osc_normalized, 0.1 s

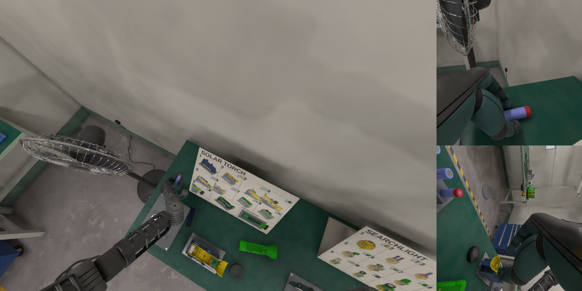R 15 -269 987, 38 67 -64, -86 51 2, 17, tips 15 24 124, 15 69 125, 6 44 75, -10 40 66. L 381 232 816, 53 -21 -82, -38 -93 0, 14, tips 15 -27 124, 15 -68 125, 6 -44 74, -10 -40 66. Base. Head 6 69. Camera 216 6 1790, 36 4 -93, 10 -99 0

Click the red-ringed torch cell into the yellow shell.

[0.000, 0.000, 0.000, 0.000, 0.000, 0.000, 0.65, 0.000, 0.000, 0.000, 0.000, 0.000, 0.000, 0.000, 0.000, 0.000, 0.000, 0.000, 0.000, 0.000, 0.000, 0.000, 0.000, 0.000, 0.000, 0.79, 0.000, -0.008, 0.001, 0.000, 0.000, 0.000, 0.002, 0.000, 0.012, 0.000, 0.000, 0.000, 0.000, 0.000, 0.000, 0.000, 0.000]
